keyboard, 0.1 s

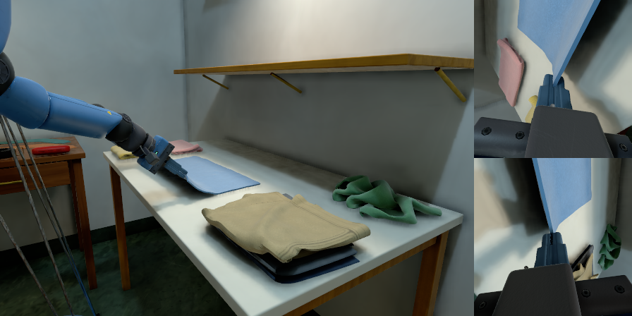R -165 266 868, 63 66 40, 55 -75 36, 2. L -386 267 1217, 52 66 54, -45 75 -48, 3. Base. Camera 350, 0 25 97, 100 0 0

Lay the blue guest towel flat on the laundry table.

R> a7 f10 s6 l1 x1 L> a8 f9 s4 x3
